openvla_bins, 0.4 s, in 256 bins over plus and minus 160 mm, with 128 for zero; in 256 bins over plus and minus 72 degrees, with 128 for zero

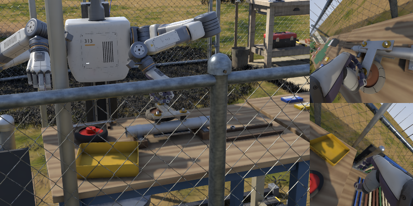R -368 -37 1507, 2 95 31, 16 31 -94, 48, tips 15 15 124, 24 78 125, 6 79 125, -10 40 66, -21 39 60. L 26 1 1740, 2 95 31, -91 -11 40, 5, tips 18 -33 106, 18 -61 108, 6 -45 63, -10 -43 56, -22 -42 51. Base. Camera 651, -2 -95 -31

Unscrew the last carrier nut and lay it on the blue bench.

128 128 128 128 128 128 129 128 128 128 128 128 128 128 128 128 128 128 128 128 128 128 127 128 128 127 83 113 0 128 128 128 128 128 128 128 128 128 128 128 128 128 128 128 128 128 128
